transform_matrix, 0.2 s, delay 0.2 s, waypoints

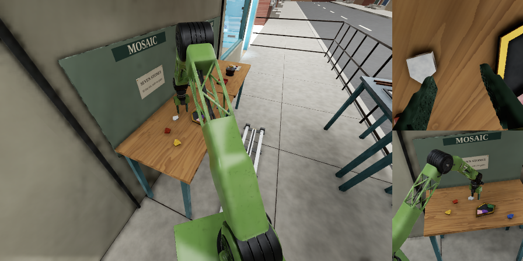R 955 53 912, 0 -1 -100, 11 -99 1, 60. Base. Head -14 44. Camera 19 175 1610, 70 -17 -70, -24 -97 0
matrix: 0.994 0.106 0.003 0.955 0.106 -0.994 -0.006 0.053 0.002 0.006 -1.000 0.912; gripper: 0.060
base: 0.000 0.000 0.000
head: -0.243 0.769

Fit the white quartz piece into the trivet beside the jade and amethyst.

matrix: 1.000 -0.031 -0.002 0.942 -0.031 -1.000 0.001 0.112 -0.002 -0.001 -1.000 0.904
head: -0.258 0.769
